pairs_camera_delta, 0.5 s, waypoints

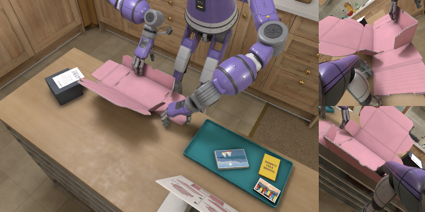R -62 -193 1220, 4 57 82, -56 69 -46, 90, tips 15 -5 125, 21 99 125, 4 99 125, -12 99 122. L 73 59 1031, 6 63 77, 98 12 -18, 62, tips 15 -8 124, 21 -86 125, 4 -86 125, -13 -86 122. Base. Camera 864, 0 -62 -79

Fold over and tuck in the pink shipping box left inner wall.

R: position x=-2 y=+3 z=-1 rotation rx=-1.3 ry=-0.6 rz=+0.5 grip=-1 thumb thumb_x=+0 thumb_y=+1 thumb_z=+0 index index_x=+0 index_y=-2 index_z=+0 middle middle_x=+0 middle_y=-2 middle_z=+0 ring ring_x=+0 ring_y=-1 ring_z=+0 | L: position x=+2 y=-1 z=+2 rotation rx=+0.1 ry=+0.1 rz=+0.0 grip=+1 thumb thumb_x=+0 thumb_y=+0 thumb_z=+0 index index_x=+0 index_y=+0 index_z=+0 middle middle_x=+0 middle_y=+0 middle_z=+0 ring ring_x=+0 ring_y=+0 ring_z=+0
